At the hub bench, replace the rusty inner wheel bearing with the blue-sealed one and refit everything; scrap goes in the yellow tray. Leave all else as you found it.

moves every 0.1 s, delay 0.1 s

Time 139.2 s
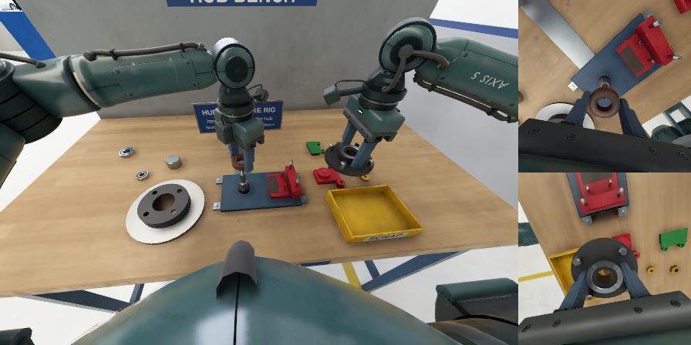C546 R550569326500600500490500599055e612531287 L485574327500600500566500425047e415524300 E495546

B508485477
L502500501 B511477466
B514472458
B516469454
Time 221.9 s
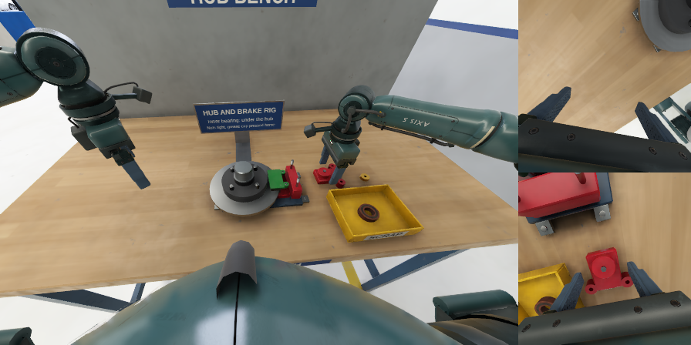C546 R548597340500600501490499600075e607540293 L426570317500600500565500424109e372529267 E495546

R500512500500500500500
hold
R500502500
hold
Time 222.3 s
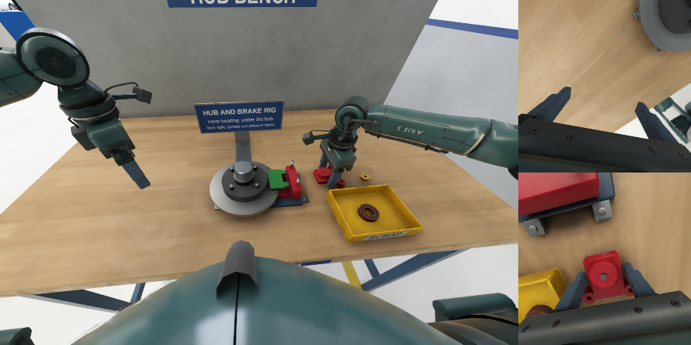C546 R548602340500600500490500599064e607542293 L426570317500600500565500424109e372529267 E495546

R500500500500500500476
hold
hold
hold
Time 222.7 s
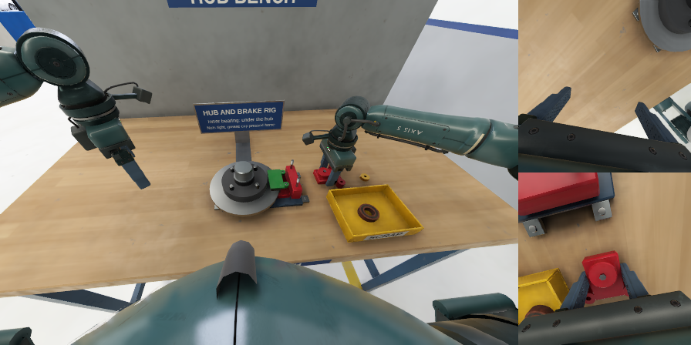C546 R548602340500600500490500599052e607542293 L426570317500600500565500424109e372529267 E495546

hold
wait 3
R500491500
R500481500
R498468500
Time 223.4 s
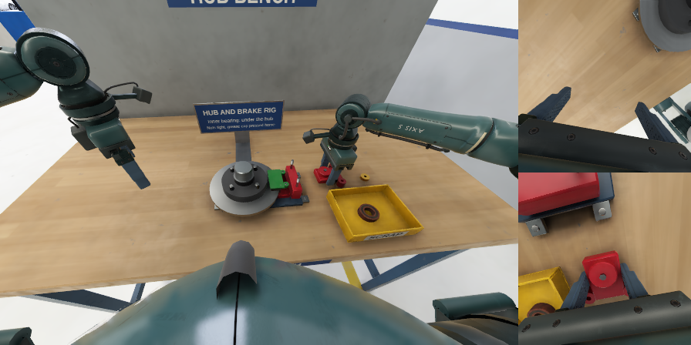C546 R548600340500600500490500599052e607541293 L426570317500600500565500424109e372529267 E495546

R495458499
R483458495e491481508
R470463491
R461471488
